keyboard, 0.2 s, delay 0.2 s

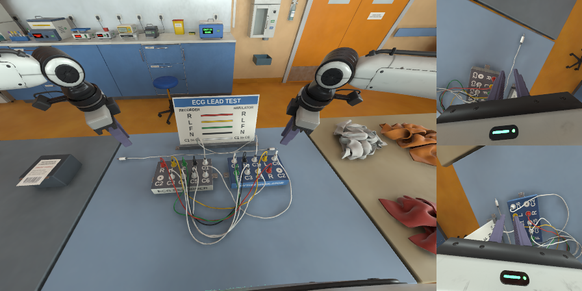R 240 354 384, 0 97 25, -32 24 -92, 24. L -326 353 373, -3 98 22, -52 -20 83, 24. Base. Head -4 46. Camera 536, 0 72 70, 100 0 0

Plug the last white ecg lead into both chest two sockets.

R> d2 f5 w20 k2 q4 l7 L> a20 f5 w11 k4 e3 j6
